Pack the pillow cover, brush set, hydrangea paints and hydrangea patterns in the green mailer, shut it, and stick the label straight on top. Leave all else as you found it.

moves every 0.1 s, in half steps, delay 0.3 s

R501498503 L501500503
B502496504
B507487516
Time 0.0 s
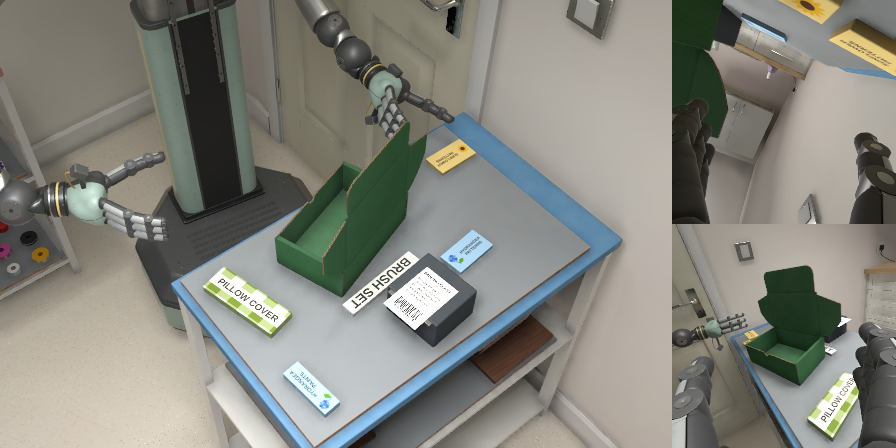C551 R422774491599508514513512402126t500425645i523574647m500574647r477574647e320743550 L542805565558506419575535556126t500576645i523426647m500426647r477426647e462770683

B515475531
B522464545
B527456555
B531450562
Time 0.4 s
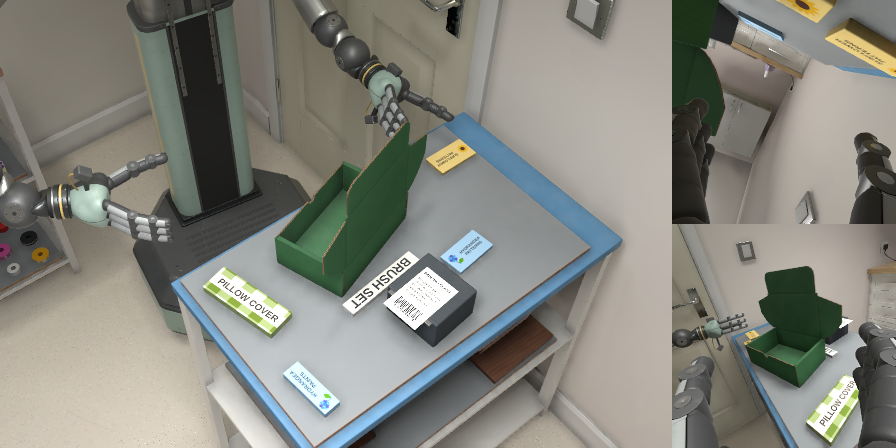C551 R424773489598508517516511402126t500425645i523574647m500574647r477574647e320743546 L543805566561506421573536559126t500576645i523426647m500426647r477426647e460770682

B533448565
B531452561
B527457556
B522465546
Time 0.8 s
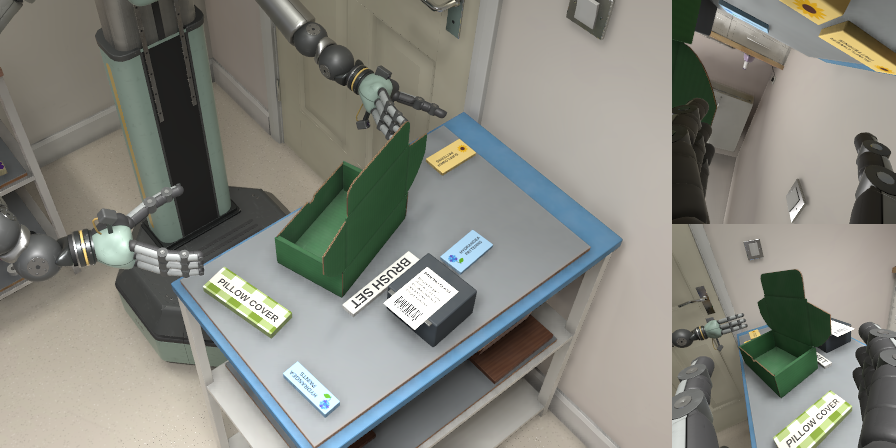C551 R437774469594508534533512406126t500425645i523574647m500574647r477574647e325743511 L540805566573506432562535570126t500576645i523426647m500426647r477426647e441770668

B515475532
B508487517
hold
hold
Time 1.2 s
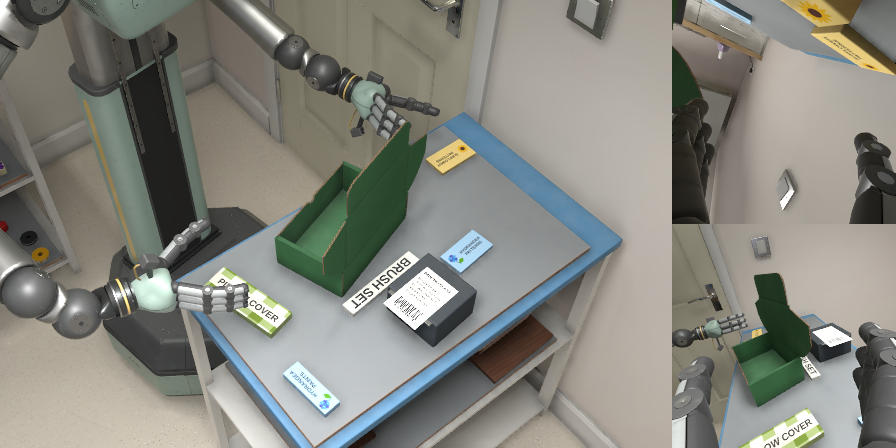C551 R453775454587508548547512413126t500425645i523574647m500574647r477574647e336743477 L540805566583506445550535579126t500576645i523426647m500426647r477426647e424770650

hold
hold
hold
hold
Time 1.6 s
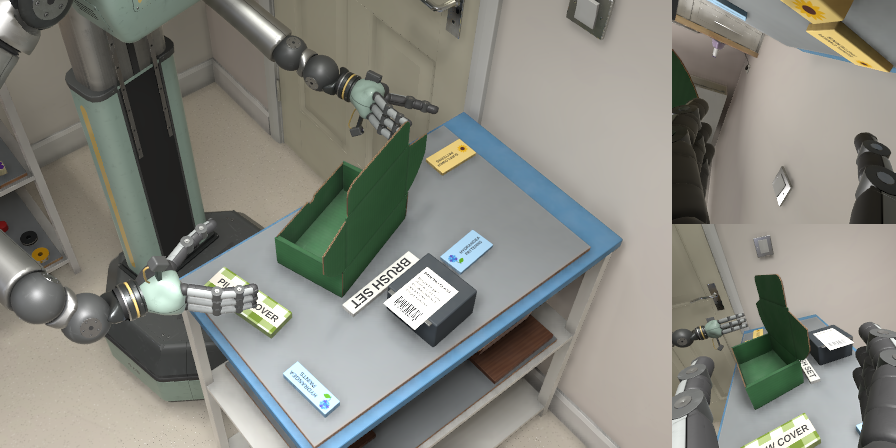C551 R455774454587508549548512413126t500425645i523574647m500574647r477574647e338743471 L540805567584506446549535580126t500576645i523426647m500426647r477426647e422770647

L501498503
hold
hold
R499500504 L501498503499500502500
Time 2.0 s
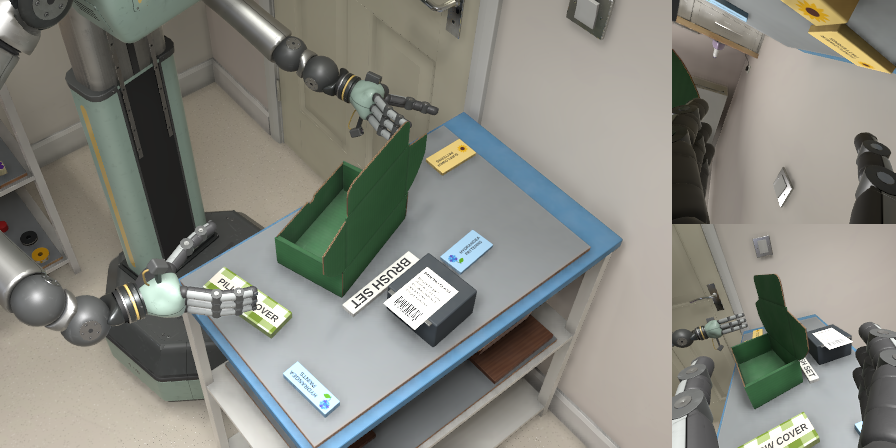C551 R454774453587508549548512413126t500425645i523574647m500574647r477574647e338743471 L540805566584506446549535580126t500576645i523426647m500426647r477426647e422770647

R500508507498506506500t500503500i500496500m500496500r500496500 L501498506494500508500t500496500i500504500m500504500r500504500
R500516510495512514500t500507500i500493500m500493500r500493500 L502496511490500515500t500493500i500508500m500508500r500508500
R501526520492516519500t500510500i500490500m500490500r500490500 L503492517483498522500t500490500i500510500m500510500r500510500
R501532523491520523500t500511500i500490500m500490500r500490500 L505490518479498527500t500489500i500511500m500511500r500511500
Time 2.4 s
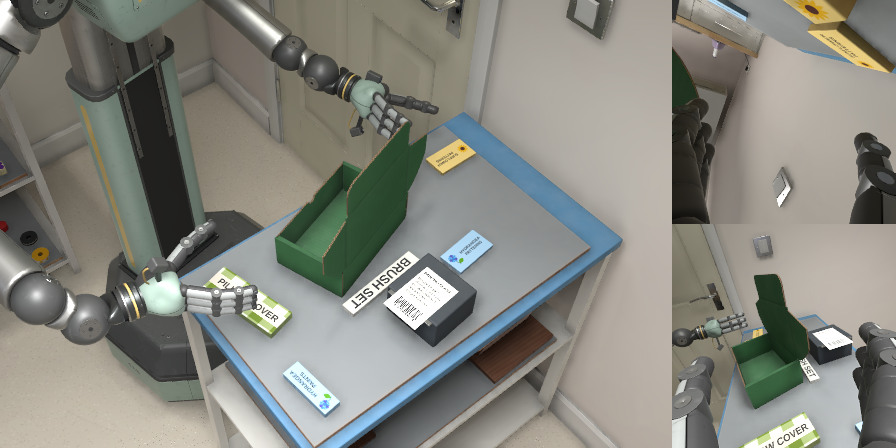C551 R454774454587508549548512413126t500425645i523574647m500574647r477574647e338743471 L540805567584507446549536580126t500576645i523426647m500426647r477426647e422770647

R501536523492524526500t500509500i500489500m500489500r500489500 L506492519478496529500t500490500i500511500m500511500r500511500
R503536521490524525500t500508500i500489500m500489500r500489500 L506492519480496530500t500492500i500511500m500511500r500511500
R503538524489524527500t500506499i500489499m500489499r500489499 L505492518477496530500t500494500i500511500m500511500r500511500
R504536522492524526500t500506499i500489499m500489499r500489499 L503492517477494530500t500494500i500511500m500511500r500511500
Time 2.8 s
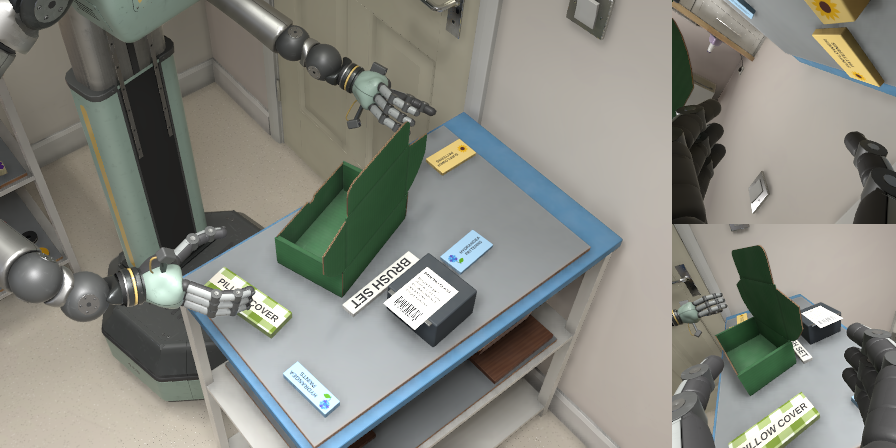C551 R455781457590524537534514407109t500435646i523562647m500562647r477562647e332744477 L541804570583515446540554575109t500565645i523438647m500438647r477438647e420769648

R503536524492524526500t500506500i500489500m500489500r500489500 L503492517478494529500t500494500i500511500m500511500r500511500
R503538524492524526500t500508499i500495500m500495500r500495500 L503492517478494529500t500492499i500504500m500504500r500504500
R503538524491524528500t500509499i500495500m500495500r500495500 L502492516476492527500t500491499i500505500m500505500r500505500
R503538524491524528500t500510500 L500492514475492529500t500490500i500504500m500504500r500504500
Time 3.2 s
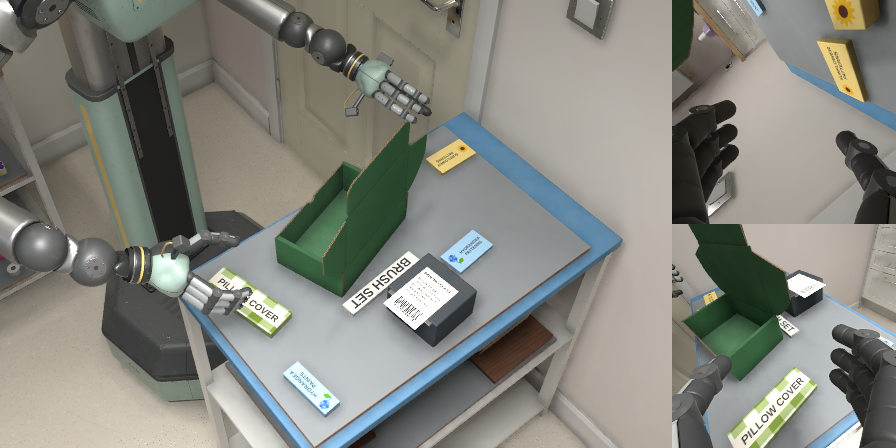C551 R456790461588543518515512402089t500443645i523549646m500549646r477549646e327746484 L542802573580524446522572565089t500557646i523451647m500451647r477451647e420768650

R504538522492524526500t500501500i500497500m500497500r500497500 L501492513478492529500t500494500i500500499m500500499r500500499
R504540522492524526500t500511500i500492500m500492500r500492500 L501492513478490529500t500494500i500505500m500505500r500505500
R504540522492524526500t500501500i500500501m500500501r500500501 L501492513476490527500t500501500i500501500m500501500r500501500
R504538522492522526500t500504500i500501500m500501500r500501500 L500494514476490527500t500499499i500502500m500502500r500502500
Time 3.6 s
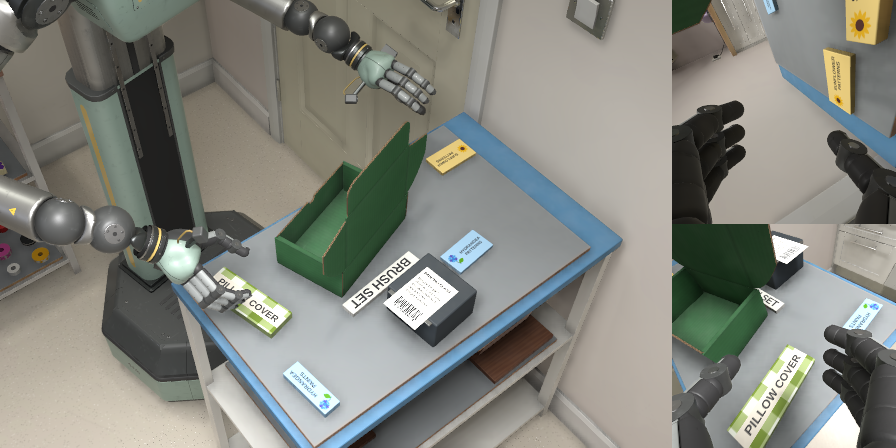C551 R456799465580560500495507400075t500451645i523543646m500543646r477543646e327749488 L542801576577532445502585552074t500549645i523457647m500457647r477457647e420767651

R506540523491522528500 L500492514476490527500t500498500i500501500m500501500r500501500
R505538521489524527500 L501492513476490527500t500486499i500507500m500507500r500507500
R505540521489524527500e544542525 L501492513476490527500t500499500i500499500m500499500r500499500
R504544519490522525500e542534517 L501492513476490527500t500498500i500501500m500501500r500501500
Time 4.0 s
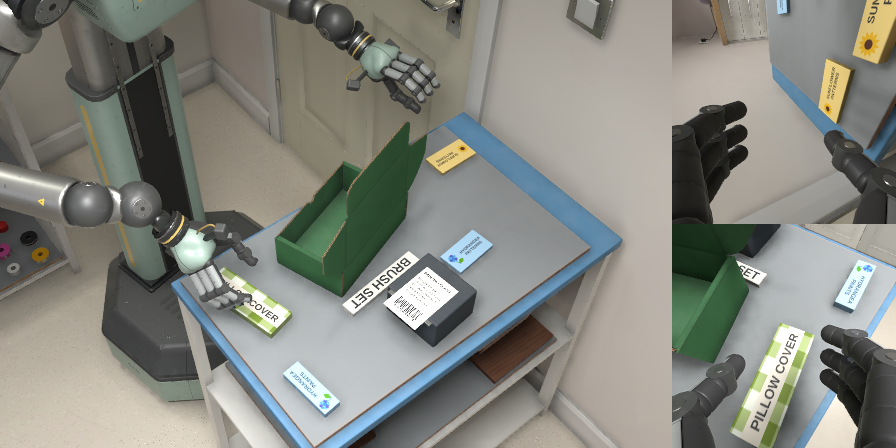C551 R457809469565574484477499403069t500455645i523542647m500542647r477542647e332757491 L542800578574539444480591537070t500547645i523459647m500459647r477459647e421767653

R502542516494516520500e531520504 L498494513476490527500t500503500i500497500m500497500r500497500
R500534510497510512500e517506492 L499494512476492525500
R498520503e508500491 L499492512475492526500
R496508502499502502500e501500496 L498492513476490527500
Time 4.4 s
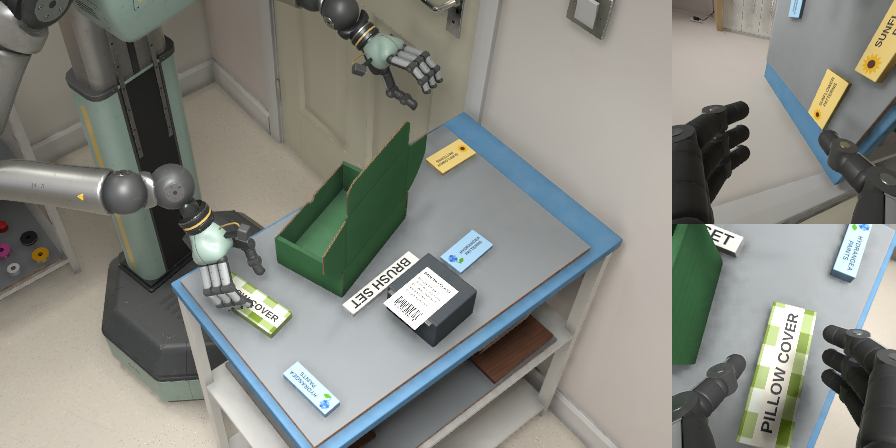C551 R458817472549582470464487408070t500455645i523543646m500543646r477543646e341765496 L542799580570543443461590521063t500541645i523460647m500460647r477460647e423767656

Re498500499 L498490513476490527500
L500492514476492527500
R500498500 L501494513476492527500
L501494513478492529500
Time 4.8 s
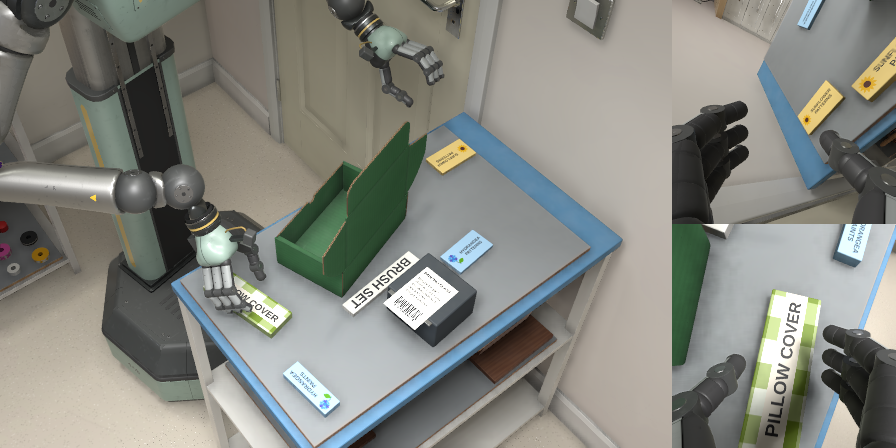C551 R457822474542584466460484410070t500455645i523543646m500543646r477543646e344766495 L542797583564547439441581500066t500542645i523459647m500459647r477459647e427766661

L501492513477492530500
L499492512477492530500
L498492513478492529500
R499498502 L498492513479494527500
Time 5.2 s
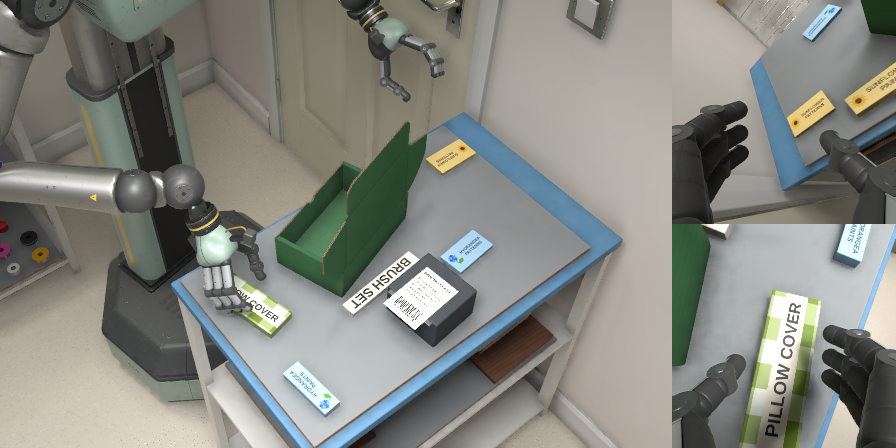C551 R458822473542584466460484410070t500455645i523543646m500543646r477543646e344766495 L542796586557549435426565484066t500543645i523459647m500459647r477459647e432765666

L499494512481496524500
L502496508485496519500
hold
L499498502498500503500
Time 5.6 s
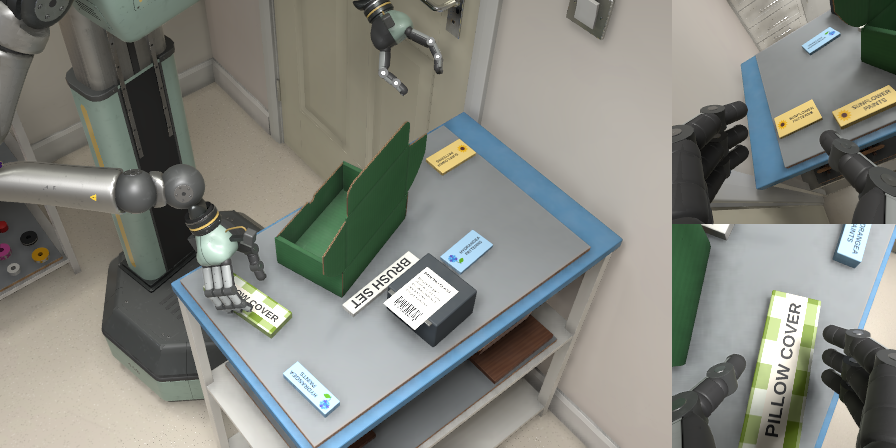C551 R458822474542584466460484410070t500455645i523543646m500543646r477543646e344766495 L541795588550550429415544471066t500543645i523459647m500459647r477459647e437763671

hold
hold
L499498502
hold
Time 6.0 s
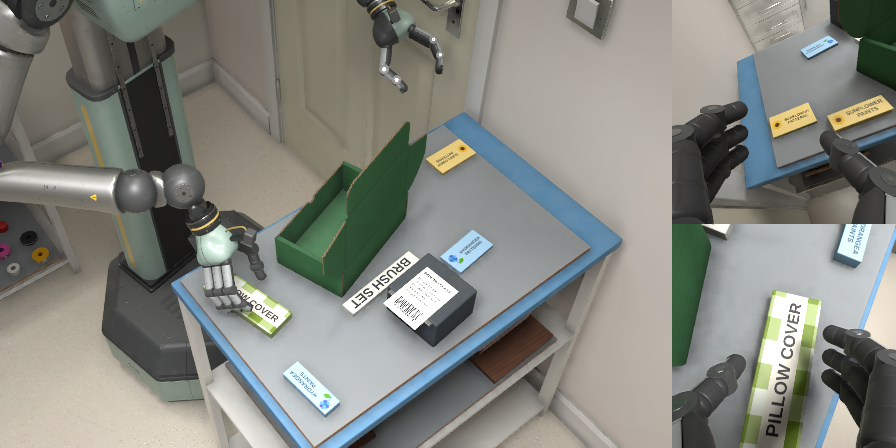C551 R458822474542584466460484410070t500455645i523543646m500543646r477543646e344766495 L542794589547550427413536468066t500543645i523459647m500459647r477459647e440763672

hold
R497498501 L497496501
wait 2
L499500502
hold
R500504500
R500512500
R498520499
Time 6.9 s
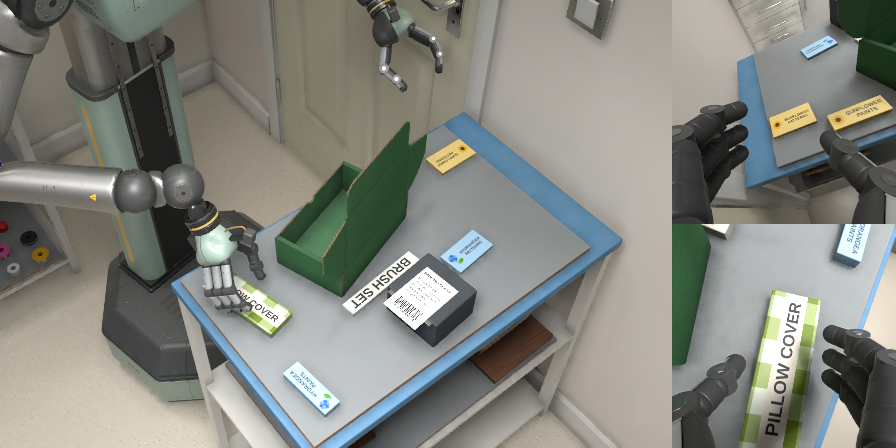C551 R457822474542584466460484410070t500455645i523543646m500543646r477543646e343766495 L541794589547550427413536468066t500543645i523459647m500459647r477459647e440763673

R499522497498500499500
R500520500
R499516502t500504500i500498500m500498500r500498500
R497510501t500501500
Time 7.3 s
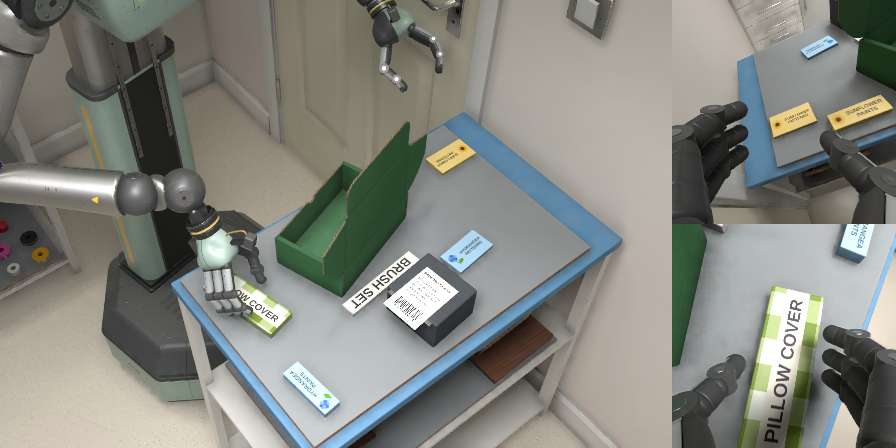C551 R457825473542584466460484410070t500455645i523543646m500543646r477543646e344766494 L541794589547550427413536468066t500543645i523459647m500459647r477459647e440763673

Rt500502500
Rt500508499i500496500m500496500r500496500
Rt500513499i500494500m500494500r500494500
R498504499t500511499
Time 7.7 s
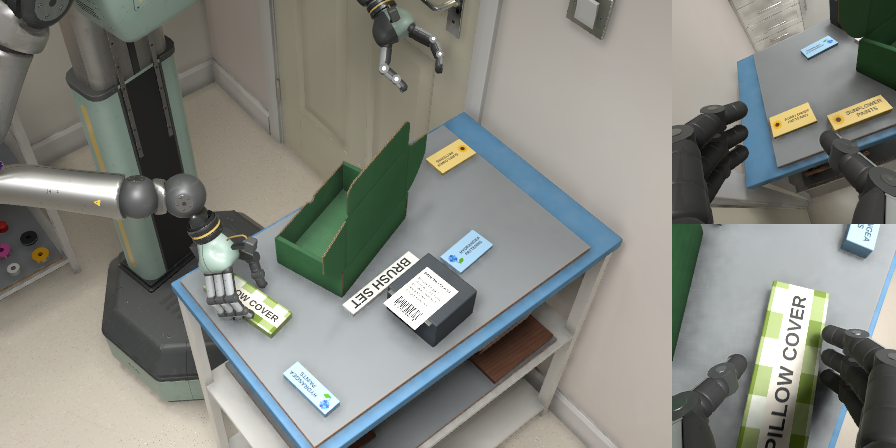C551 R458828473543584466460484410068t500456645i523542646m500542646r477542646e344766493 L541794589547550427413536468066t500543645i523459647m500459647r477459647e440763673

Rt500509500i500495500m500495500r500495500
Ri500495500m500493500r500494500
Rm500492500
Rt500505499i500496499m500491499
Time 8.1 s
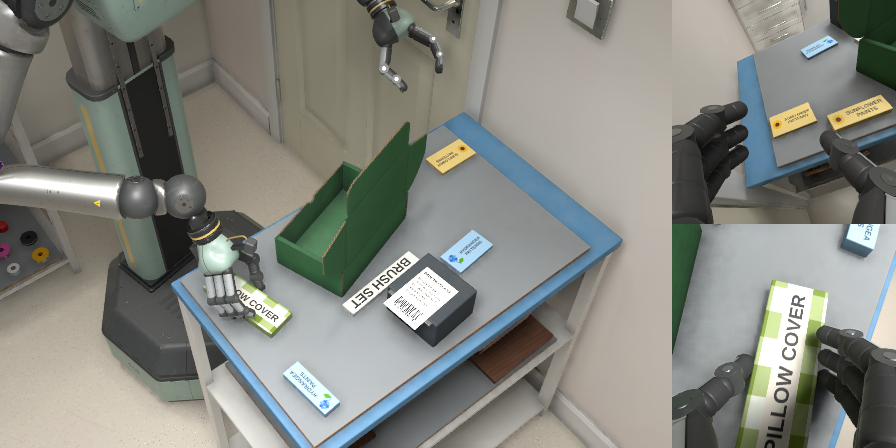C551 R458828473543584466460483410057t500464644i523537646m500539647r477537646e344766493 L541794589547550427413536468066t500543645i523459647m500459647r477459647e440763673

Rt500507499i500497500m500491499r500495500
Rt500508499i500497500m500490499r500494500
Rt500509498i500497500r500494499
Rt500511498m500490499r500493499
Rt500512498i500497500m500489499
hold
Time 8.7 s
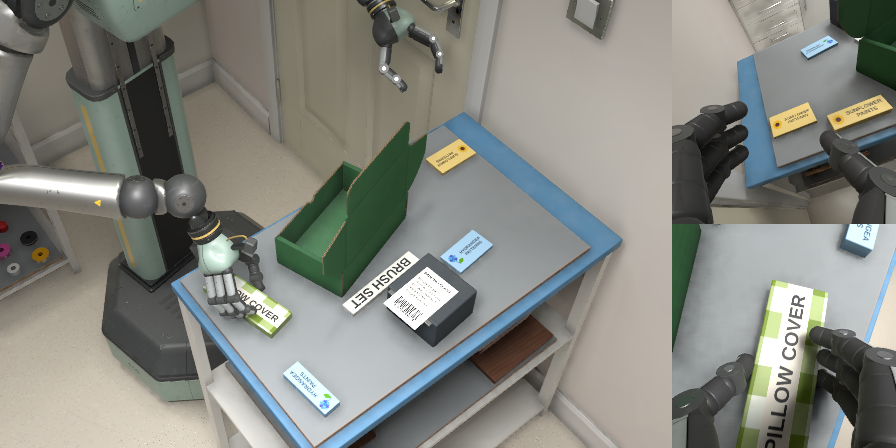C551 R458828473543584465460483410055t500465645i523530646m500537647r477535647e344766493 L541794589547550427413536468066t500543645i523459647m500459647r477459647e440763673

R499494502t500513497i500497499m500488498r500491498
R497480501
R502460501503494499500
R508440506503486499500
R512432508502478501500t500512498m500489499r500489499
R515438513500472500500
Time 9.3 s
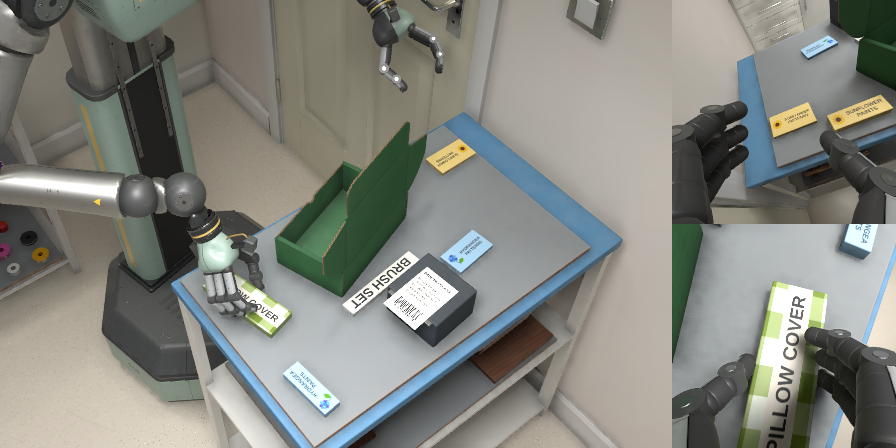C551 R458826473543584466461483410052t500466644i523526646m500536646r477535647e344766493 L541794589547550427413536468066t500543645i523459647m500459647r477459647e440763673

R519448515501466498500
R524456519501462498500
R525462520501462498500e547498459
R527466524501464498500e534482439
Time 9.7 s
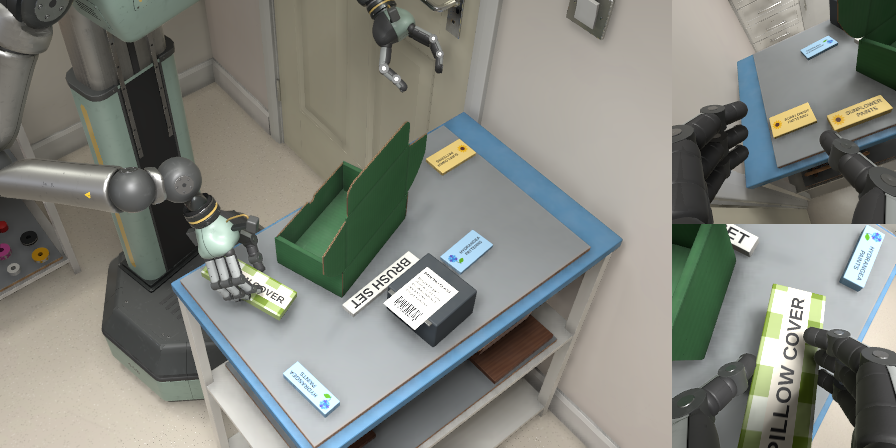C551 R460813475547584473474484405051t500467644i523526645m500535647r477535647e348771501 L541794589547550427413536468066t500543645i523459647m500459647r477459647e440763673

R526474525498464499500e528474430
R527480528497462501500e528472430
R529486529499464502500e530472438
R532488531500464500500e533472448
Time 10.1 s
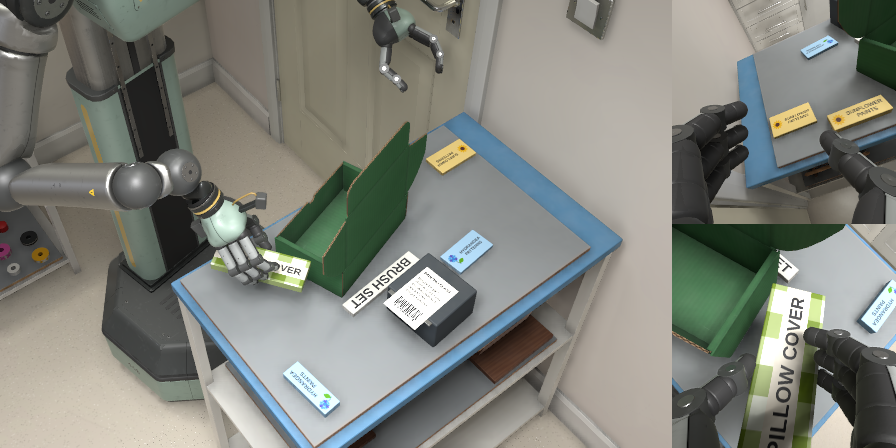C551 R466805479554583487500485401051t500466645i523526645m500535647r477535647e357772495 L542794589547550427413536468066t500543645i523459647m500459647r477459647e440762673

R534494535498464499500e535476456
R534500535498464499500e537478460
R534502535497462501500e542478463
R534500535497462501500e547478467
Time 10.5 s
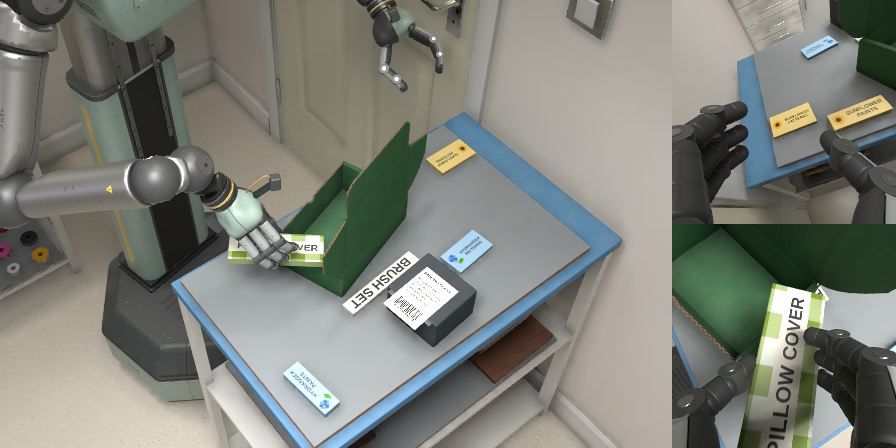C551 R472802485555583499524483404051t500466645i523526645m500535647r477535647e364766481 L542794589547550428413536468066t500543645i523459647m500459647r477459647e440762673

R536500536498464499500e552478470
R537500535500464500500e554478471
R535500534500464500500e557476473
R535498534500464500500e560474476
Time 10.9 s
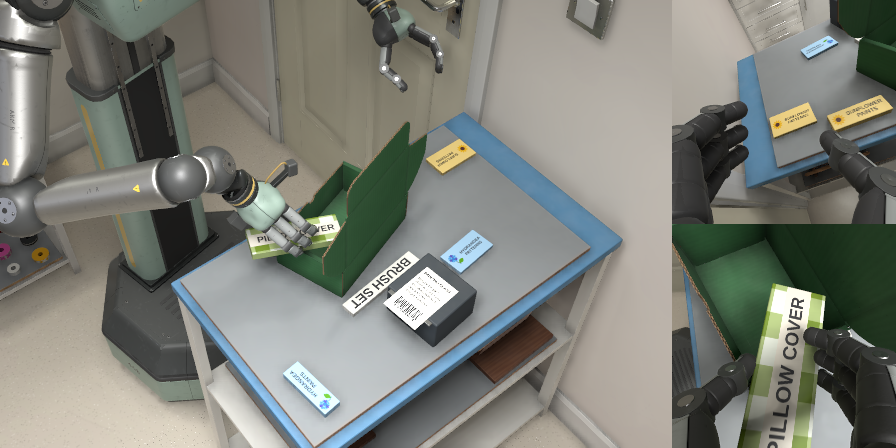C551 R481802493553584514552482416051t500466645i523526645m500535647r477535647e373761473 L542794589547550428413536468066t500543645i523459647m500459647r477459647e440762673

R534498535500464500500e563472478
R535498534499464502500e568470481
R535500534500464500500e569468487
R538500533500464500500e573466489
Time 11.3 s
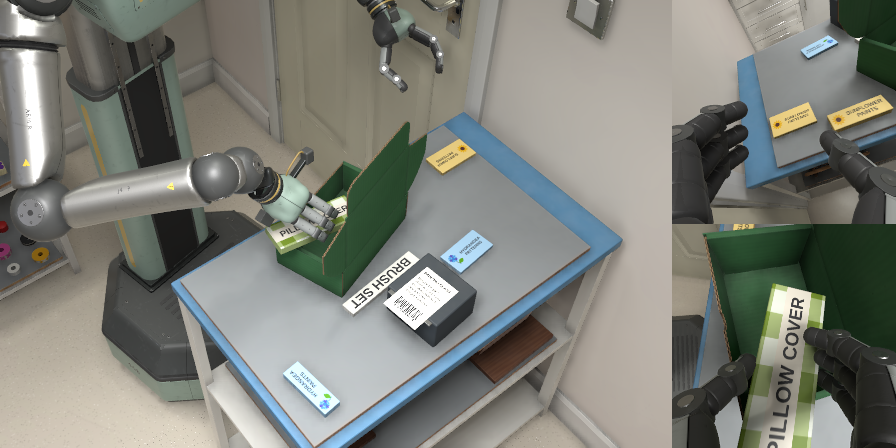C551 R489803501547584528572482433051t500466645i523526645m500535647r477535647e385756468 L542794589547550428413536468066t500543645i523459647m500459647r477459647e440763673

R535500531502466501500e571466492 L497498501
R528500526502472501500e559466495
R518498517502482501500e541472497
R507498507e519484496
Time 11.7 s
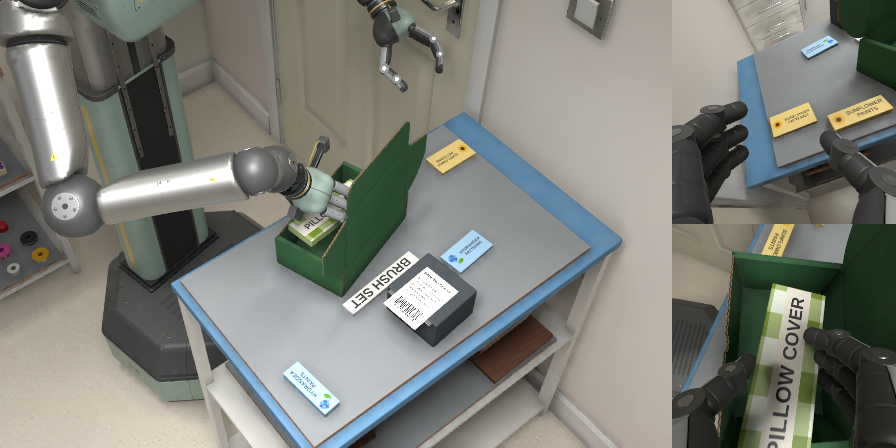C551 R496803507538584538586482452051t500466645i523526645m500535647r477535647e400749464 L542794589547550428413536468066t500543645i523459647m500459647r477459647e440762673

R501498503501498498500
hold
hold
R498514496
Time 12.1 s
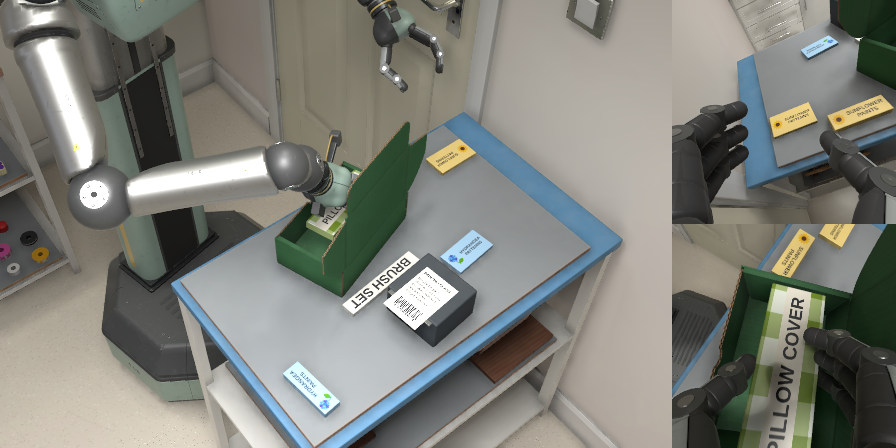C551 R502803512530584545593484468051t500466645i523526645m500535647r477535647e409744463 L542794589547550427413536468066t500543645i523459647m500459647r477459647e439762673

R497532493
R496550492
R496560495500502500500
R497566498
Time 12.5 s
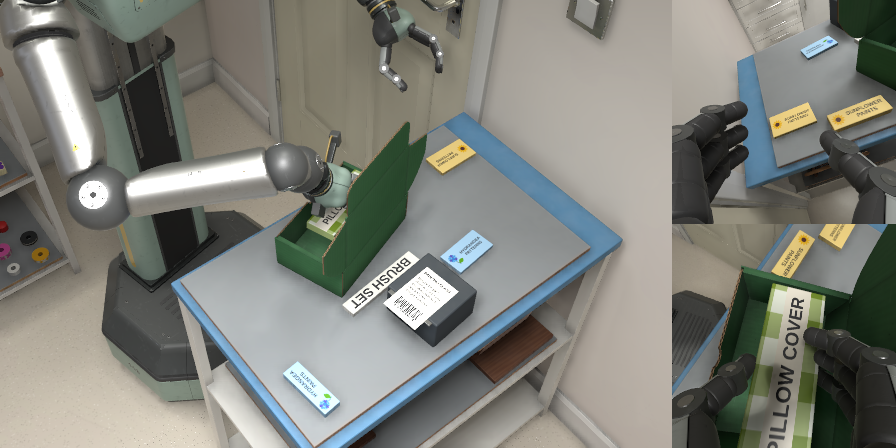C551 R502804512531584545593483468051t500466645i523526645m500535647r477535647e409744463 L541794589547550427413536468066t500543645i523459647m500459647r477459647e439763673

R497564501
R497554501
R497542501
R497528501
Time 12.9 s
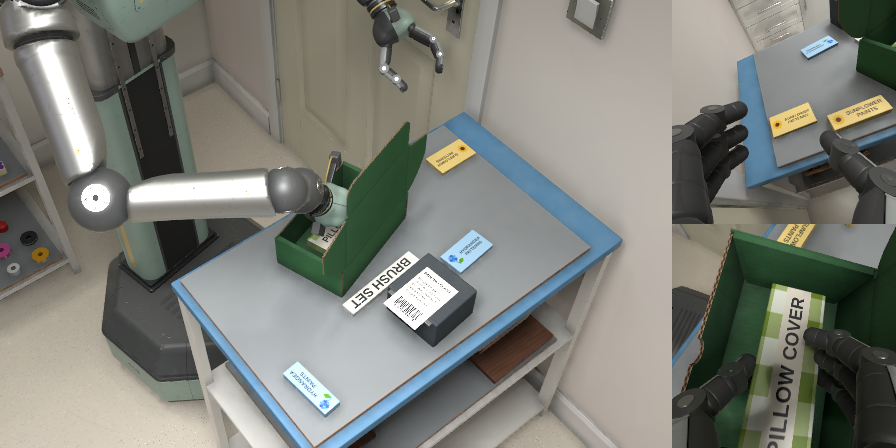C551 R501817510530584545593484468051t500466645i523526645m500535647r477535647e408748466 L542794589547550427413536468066t500543645i523459647m500459647r477459647e440763673

R498516499t500510498m500492499r500492499
R497508501t500503500m500497500r500497500
Rt500499500m500500501r500501500
Ri500501500m500501500
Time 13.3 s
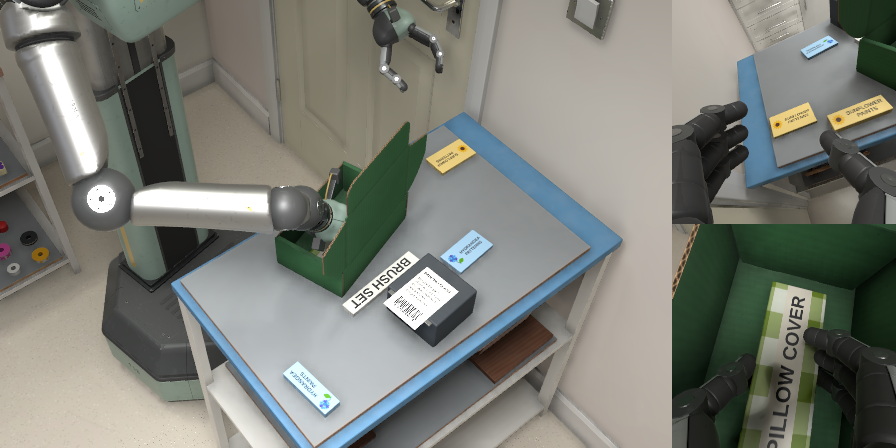C551 R501826510531584545593484467051t500466645i523526645m500535647r477535647e408751469 L542794589547550427413536468066t500543645i523459647m500459647r477459647e440763673

Rt500499500i500502500r500501500
Rt500499500m500502500r500501500
Rt500497500i500504500m500504500r500503499
Rt500494500i500508500m500507500r500505499
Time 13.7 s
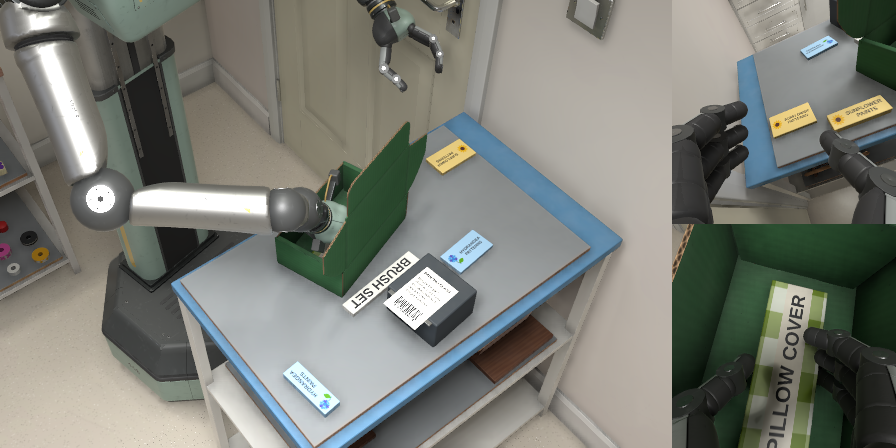C551 R501827510531584545593483467054t500464645i523527645m500536647r477537648e408752469 L541794589547550427413536468066t500543645i523459647m500459647r477459647e440763673

Rt500493500i500510501m500508500
Rt500493500r500502499
Rt500493500i500505501m500503500r500499500
Rm500498500r500498500
Rt500494500i500502500m500496500
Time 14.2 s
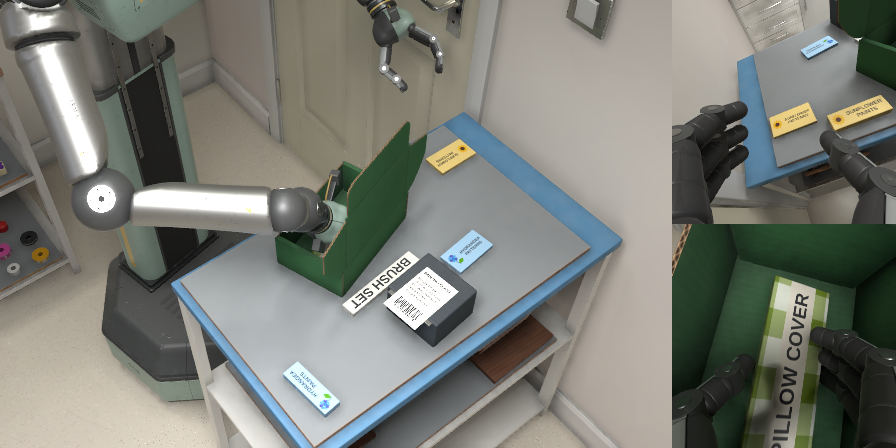C551 R501827510531584545593483467060t500463645i523533645m500541646r477540647e408752469 L542794589547550427413536468066t500543645i523459647m500459647r477459647e440763673

Rt500494501
Rt500494501i500501500m500497500
hold
hold
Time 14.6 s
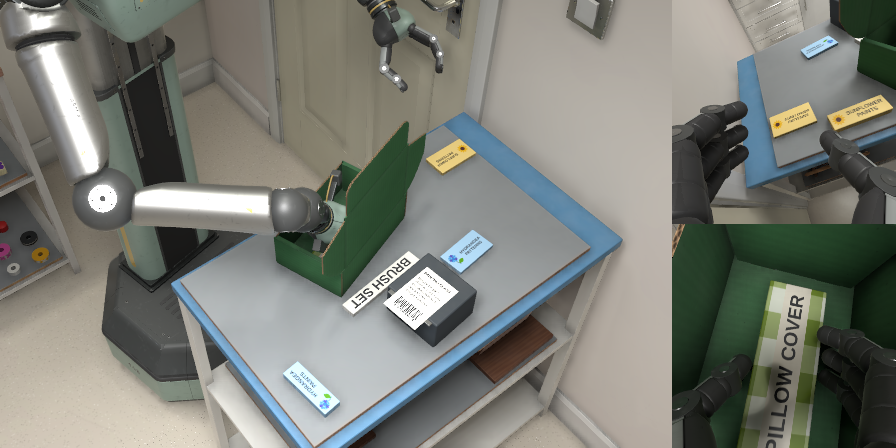C551 R502827510531584545593484467064t500460644i523538646m500542646r477540647e408752469 L542794589547550427413536468066t500543645i523459647m500459647r477459647e440763673

hold
R497486501
R496466499t500499501i500498500m500498500r500498500
R491436492499498497500t500506500i500495500m500495500r500494500
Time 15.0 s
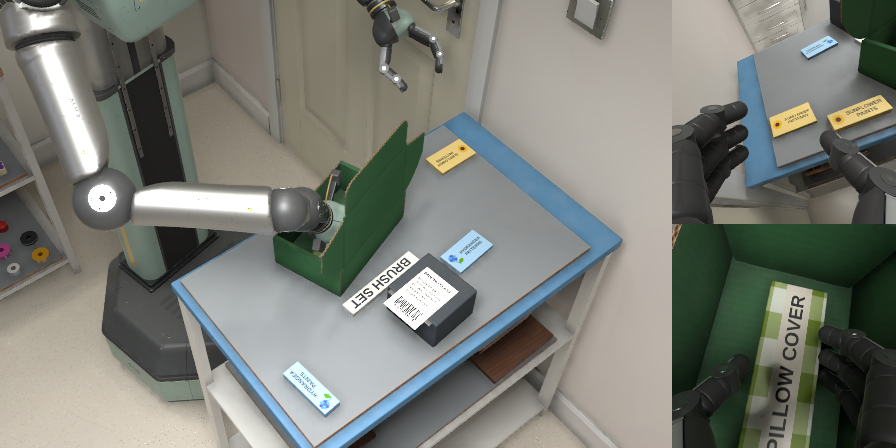C551 R501827511531584545593484467063t500459645i523539646m500539647r477538647e408752469 L541794589547550427413536468066t500543645i523459647m500459647r477459647e440763673

R480418484499496494500t500511500i500491500m500492500r500491500
R462416464501496488500t500512500i500489500m500489500r500489500
R442432446502494487500t500512500i500488500m500488500r500488500e421468456
R432450429501492484500t500512500i500488500m500488500r500488500e408466457
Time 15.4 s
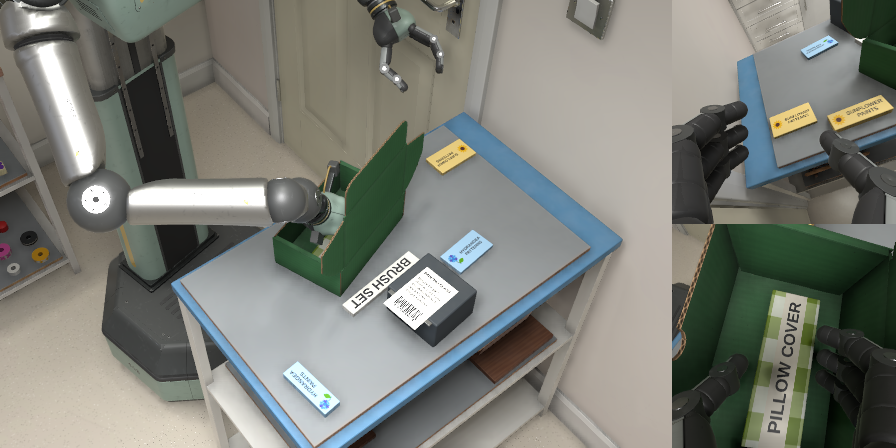C551 R500818509531584545593483468061t500459645i523536646m500537647r477536647e407750467 L542794589547550427413536468066t500543645i523459647m500459647r477459647e440763673

R433464421501490481500t500512500i500490500m500489500r500495500
R437490416502490479500t500506499i500495500m500495500r500495500
R447510411501490477500t500506500i500496500m500496500r500496500
R458538409501490477500t500504499i500499500r500497500
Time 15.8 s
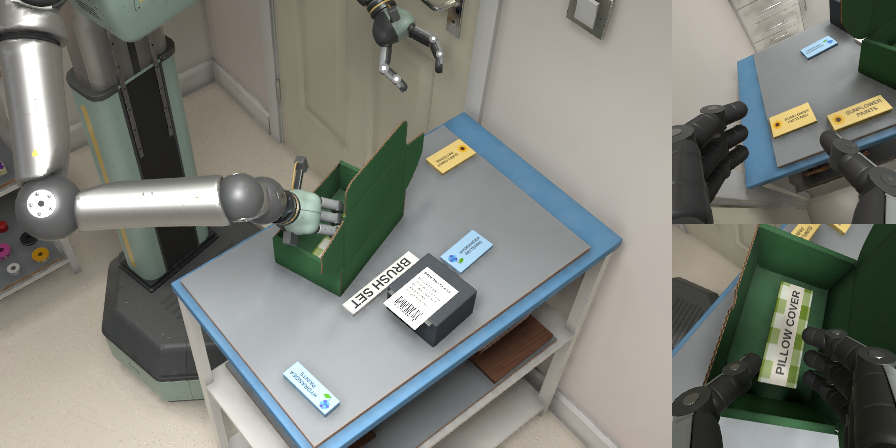C551 R488804497538580547592472473035t500472645i523523646m500524647r477523647e391743458 L541794589547550427413536468066t500543645i523459647m500459647r477459647e439762673

R475556413501492477500t500508498i500496499m500496499r500496499
R498564414499492477500t500502500i500499500m500499500r500499500
R520562417499490477500t500504499i500498499m500498499r500497499
R548550429497488479500t500499500i500501500m500501500r500501500
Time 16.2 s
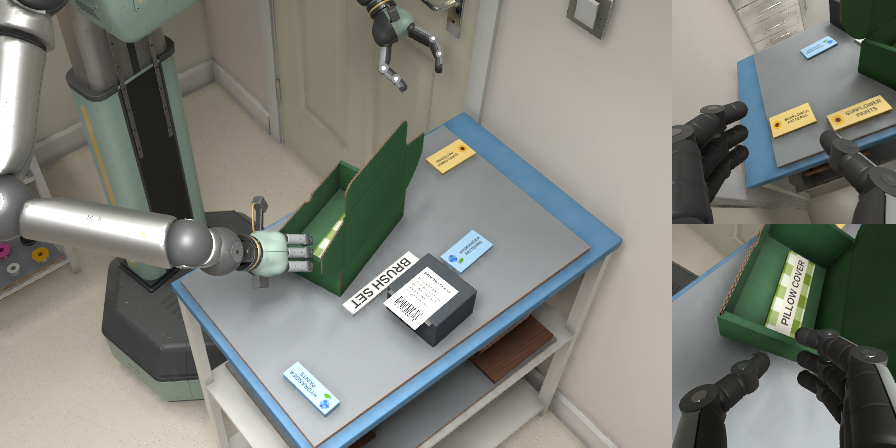C551 R478808478547572551588458479023t500478645i523519646m500519647r477519647e375739455 L541794589547550427413536468066t500543645i523459647m500459647r477459647e440763673

R572536445496488481500t500499500e618494505
R588512478496488481500t500499501i500501501m500501501e616486511
R588492506494490481500
R564486527493492486500
